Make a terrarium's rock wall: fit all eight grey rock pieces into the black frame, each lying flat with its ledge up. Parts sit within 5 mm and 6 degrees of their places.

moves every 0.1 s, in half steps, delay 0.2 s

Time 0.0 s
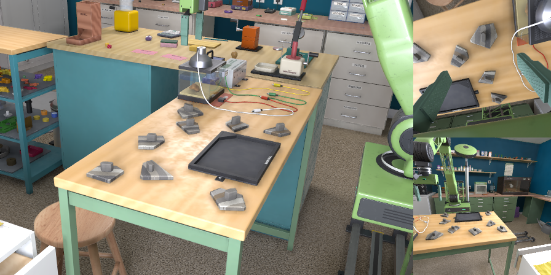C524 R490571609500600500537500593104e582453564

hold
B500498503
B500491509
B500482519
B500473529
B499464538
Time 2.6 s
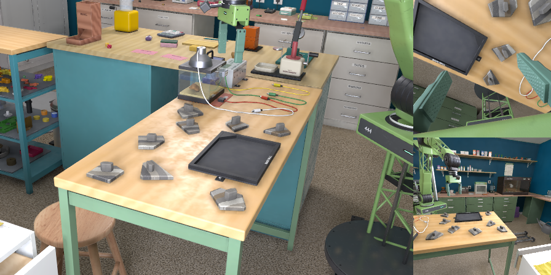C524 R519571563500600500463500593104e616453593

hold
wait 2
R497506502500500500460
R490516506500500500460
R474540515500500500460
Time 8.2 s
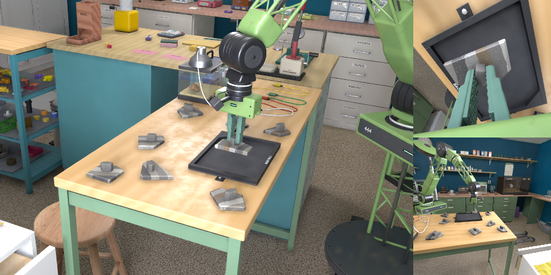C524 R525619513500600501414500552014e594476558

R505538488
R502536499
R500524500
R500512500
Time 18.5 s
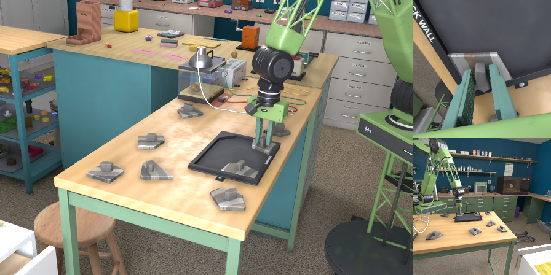C524 R548633545500600499413500549029e598468571

R500486500
R501476502500502500500
R505460509501504502500
R509452520503510501500
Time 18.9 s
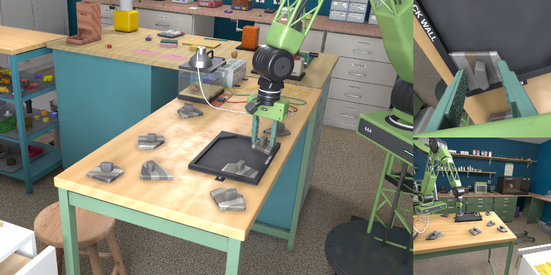C524 R548632545500600499413500549046e599468571

R523458544502524499500
R538474570500538500500
R549492594500548500500
R556504602500552500500
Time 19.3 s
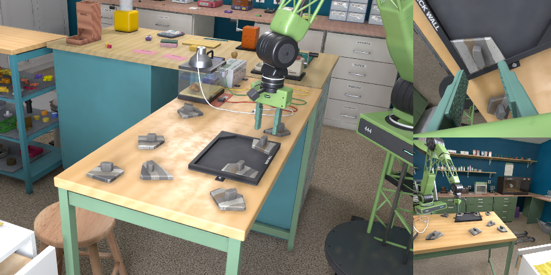C524 R550623550500600500418499557046e606462576

R551516597499544498500
R545520583501530497500
R528520553502516499500
R515514526
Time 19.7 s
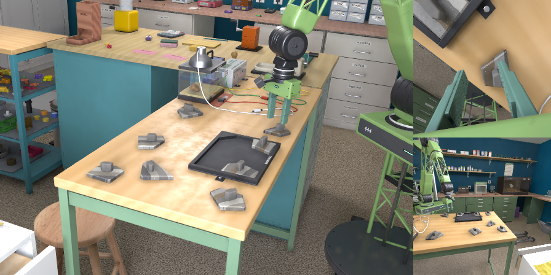C524 R562623571499600499442500581046e611456588

R506508510
hold
hold
hold
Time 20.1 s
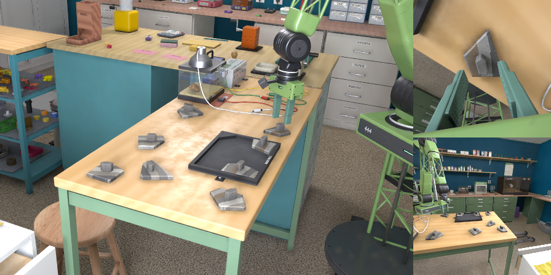C524 R566626579500600500448500585046e610457592

hold
hold
R499512498500502500500
R496526498500504500500
R496534498
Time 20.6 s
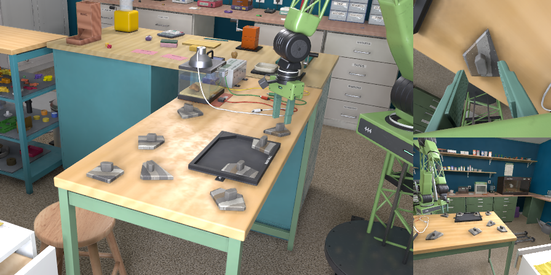C524 R566626579500600500448500585046e610457592

R499530498
R500522500
R498514501
hold
